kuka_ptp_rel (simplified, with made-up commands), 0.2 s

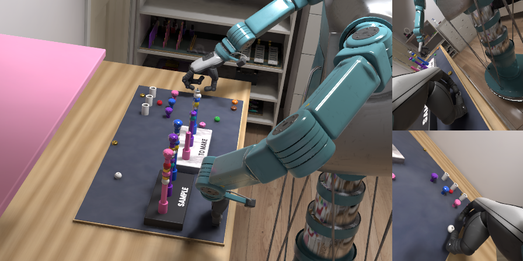R joints 38 73 -71 104 28 -28 53, 434 -375 31, 4 0 -100, 98 17 4, 16, tips 17 25 106, 17 69 107, 6 43 74. L joints 68 64 -112 104 117 -29 -84, 313 242 5, 0 -4 -100, 4 100 -4, 3, tips 18 -33 106, 19 -58 108, 7 -44 64. Torso joints 347. Base. Camera 305 1497 939, 6 -87 -49, -99 -12 10

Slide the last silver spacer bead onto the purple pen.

L: PTP_REL {A1 0.12, A2 0.03, A3 -0.08, A4 0.18, A5 -0.19, A6 0.04, A7 0.27}
L: GRIP(0.0)
